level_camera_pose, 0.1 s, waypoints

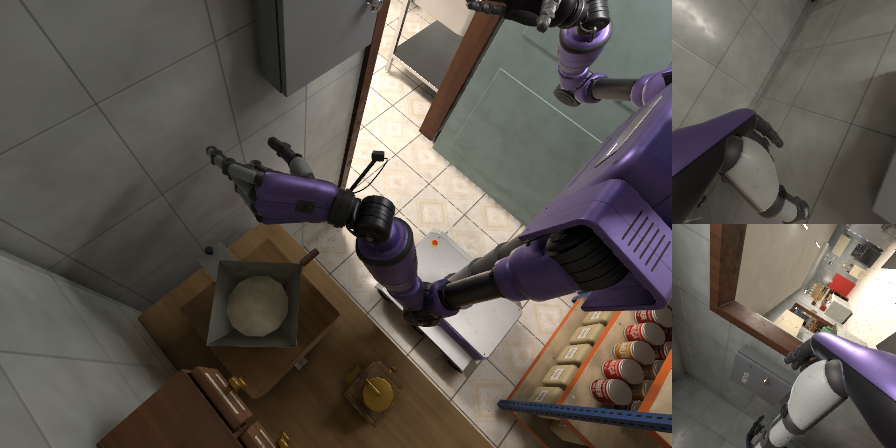R 500 557 881, -70 -16 -70, -70 -5 71, 168, tips 26 -19 216, 37 182 218, 7 183 219, -22 184 213, -49 181 180. L -140 702 490, -62 23 75, 76 41 51, 90, tips 26 -3 218, 26 -161 219, 11 -76 130, -17 -71 116, -38 -68 104. Camera 2174, 9 91 40, 100 -9 0
R625639470430484430430495571168t500500500i500500500m500500500r500500500l500500500 L465675372438523575576541551090t500500500i500500500m500500500r500500500l500500500

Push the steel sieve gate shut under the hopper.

L460684368430532563570544556090
